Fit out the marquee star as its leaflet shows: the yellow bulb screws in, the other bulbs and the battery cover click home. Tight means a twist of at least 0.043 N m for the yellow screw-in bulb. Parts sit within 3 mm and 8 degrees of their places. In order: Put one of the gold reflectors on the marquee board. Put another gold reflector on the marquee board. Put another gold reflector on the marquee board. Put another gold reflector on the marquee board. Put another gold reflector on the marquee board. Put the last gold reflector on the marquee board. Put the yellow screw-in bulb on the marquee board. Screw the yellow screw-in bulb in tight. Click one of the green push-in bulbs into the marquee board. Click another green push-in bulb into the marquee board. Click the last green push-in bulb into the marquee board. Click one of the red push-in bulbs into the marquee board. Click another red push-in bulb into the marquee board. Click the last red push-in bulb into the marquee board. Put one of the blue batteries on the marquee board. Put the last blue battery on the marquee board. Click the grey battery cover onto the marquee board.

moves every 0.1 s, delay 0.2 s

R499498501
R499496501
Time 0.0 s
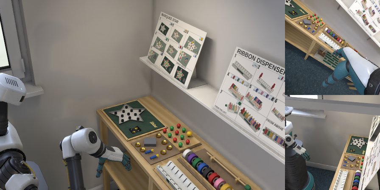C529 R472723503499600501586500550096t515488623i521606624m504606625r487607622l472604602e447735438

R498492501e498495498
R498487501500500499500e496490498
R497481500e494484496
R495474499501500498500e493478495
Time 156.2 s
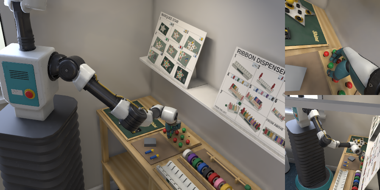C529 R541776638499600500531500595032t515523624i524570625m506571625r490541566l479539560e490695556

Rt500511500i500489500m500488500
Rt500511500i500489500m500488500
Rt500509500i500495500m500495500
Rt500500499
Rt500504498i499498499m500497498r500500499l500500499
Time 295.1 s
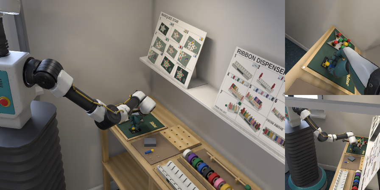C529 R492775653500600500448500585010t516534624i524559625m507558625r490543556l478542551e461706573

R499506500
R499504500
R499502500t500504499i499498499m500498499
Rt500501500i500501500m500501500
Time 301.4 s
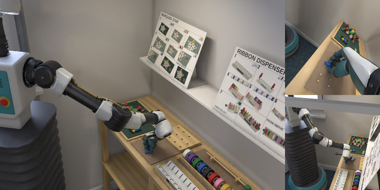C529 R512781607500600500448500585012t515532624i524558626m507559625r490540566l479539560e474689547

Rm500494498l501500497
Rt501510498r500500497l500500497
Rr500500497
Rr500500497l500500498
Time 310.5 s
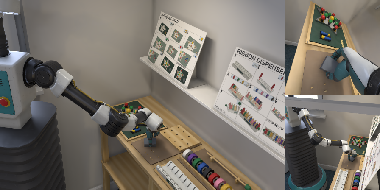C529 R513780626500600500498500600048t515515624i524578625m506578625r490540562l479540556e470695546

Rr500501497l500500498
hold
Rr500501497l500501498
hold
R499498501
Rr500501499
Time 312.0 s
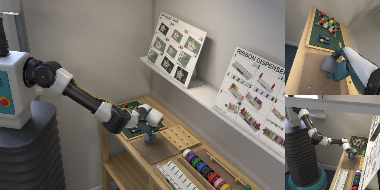C529 R512772628500600500493500600048t515515624i524578625m507578625r490542556l478541551e474689545

R462497550500479500500
R467498544500481500500
R473499536500485500500
R482502523500490500500
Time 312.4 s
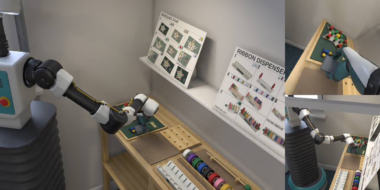C529 R499769644500600500466500594048t515515624i524578625m507578625r490542556l478541551e468700557

R488505513500493500500
R494504505500496500500
hold
hold
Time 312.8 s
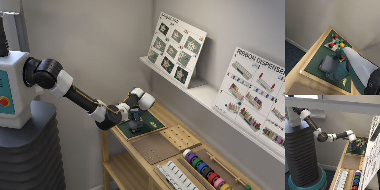C529 R491770655500600500451500587048t515515624i524578625m507578625r490542556l478541551e462706571

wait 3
Rt503530493r499501499
R500498499
hold
hold
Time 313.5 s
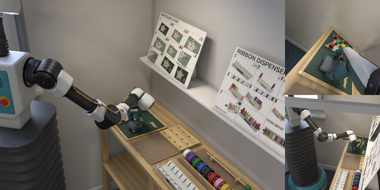C529 R491771656500600500450500587048t515515624i524578625m507578625r490543556l478542551e461706572

hold
R497500500
R496503500
R497507499
R498509499
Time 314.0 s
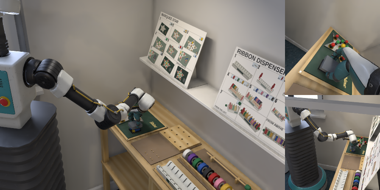C529 R491771656500600500450500587048t516515624i524578625m507578625r490543556l478542551e461706572

R499509500
R498508500
R499507499
R499505499
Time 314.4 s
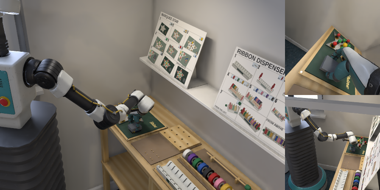C529 R491775656500600500450500587048t516515624i524578625m507578625r490543556l478542551e460707574

R499505499
hold
hold
R499499498
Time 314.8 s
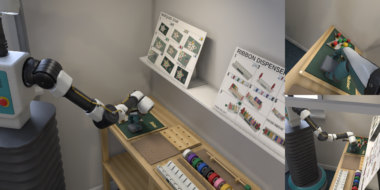C529 R491776656500600500450500587048t516515624i524578625m507578625r490543556l478542551e459707575

R499495498
R500495498
hold
hold
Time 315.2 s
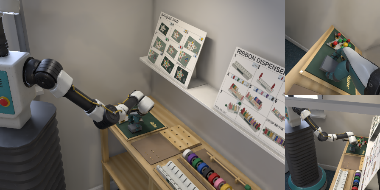C529 R491776656500600500450500587048t516515624i524578625m507578625r490543556l478542551e459707574

R498499499
R499501499
R499503499500501500500
R499502500
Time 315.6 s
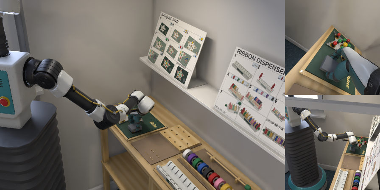C529 R491775655500600500450500587048t516515624i524578625m507578625r490543556l478542551e460707574

R499502499
hold
hold
hold
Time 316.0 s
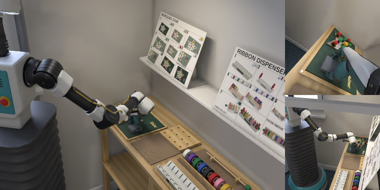C529 R491777655500600500451500587048t516515624i524578625m507578625r490543556l478542551e459707574

R499500500t502532492i498483497m499484496
R499502500
R498505499
R499506499
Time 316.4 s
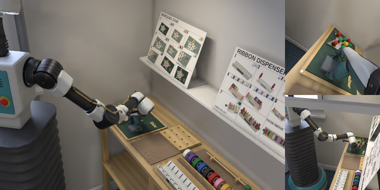C529 R491778655500600500451500587048t516515624i524578625m506578625r490543556l478542551e459707574

R499507499
R499510499
R499510499
hold
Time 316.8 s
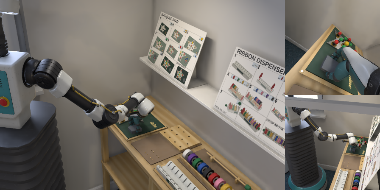C529 R491779655500600501451499587047t516515624i524577625m506577625r490543556l478542551e458708576

R499505499
R499501499
R499498499
R499495499
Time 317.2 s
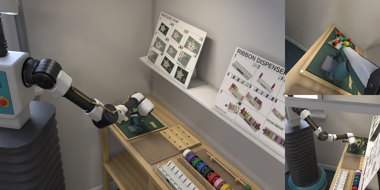C529 R491779655500600501451499587047t516515624i524577625m506577625r490543556l478542551e458708576

R499494499
hold
hold
hold
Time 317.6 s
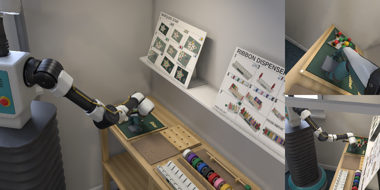C529 R491778655499600500451500587048t516515624i524577625m506577625r490543556l478542551e459708575

hold
R499497499t502526495i499486498m500487497
R499498499t501510499i500495500m500495499
Rt500499500i500501500m500501500
R499496499t500497500i500503500m500503500
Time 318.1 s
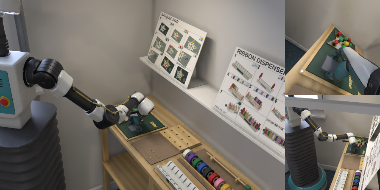C529 R491778655500600500451500587048t516515625i524577625m506577625r490543556l478542551e459708575

R499492499t500496500i500505500m500505500
R498488499i500503500m500503500r500499502l500499502
R498480499t500493500i500508500m500507500l500499503
R499473499500501500500i500506500r500498506l500499503
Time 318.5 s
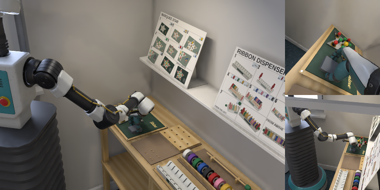C529 R491777655500600500451500587054t516511625i524581626m506581625r490543556l478542551e459707574

R499470500500507500500t499490500i500511500m500511500r500499504
R498470499500514500500l501498503
R492468496500522500500r500500502l501498503
R485466492500527500500r500500502l501499503
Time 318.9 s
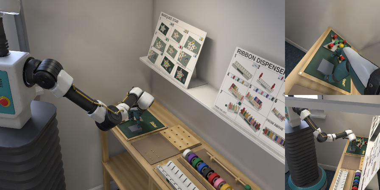C529 R491768655500600500454500589070t515504625i524589626m506588626r490541561l478540554e462705569

R476472487500529500500r500500502
R469480483501529500500r500500502l501500502
R468487483501526500500r500500502
R472491486501522500500r500500502
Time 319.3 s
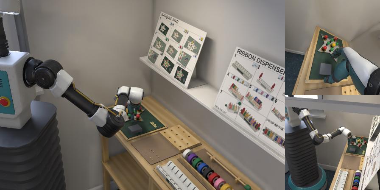C529 R485756651500600499490501600080t515499625i524594626m506594625r490541564l479539558e466702553

R482495491500515500500
Rr500499501
hold
hold
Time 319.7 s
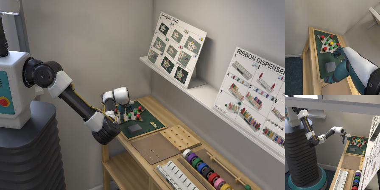C529 R476753646501600500517500599080t515499625i524594626m506594625r490541566l479538559e463703543

hold
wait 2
R498499501
hold
hold
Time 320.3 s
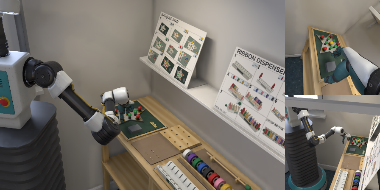C529 R476753646500600500517500599080t515499625i524594626m506594625r490540566l479538559e462703542

R499499501
hold
hold
hold
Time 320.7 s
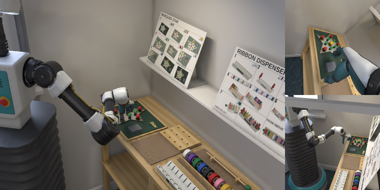C529 R476753647500600500517500599080t515499625i524594626m506594625r490540566l479538559e462704543

hold
hold
hold
hold
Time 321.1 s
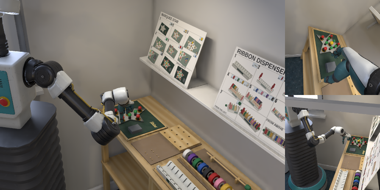C529 R476753647500600500517500599080t515499625i524594626m506594625r490540566l479538559e462704543

hold
hold
hold
hold
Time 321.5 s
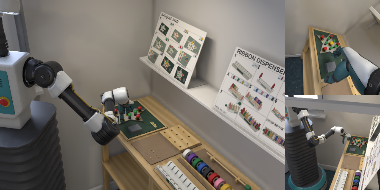C529 R476753647500600500517500599080t515499625i524594626m506594625r490540566l479538559e462704543

done
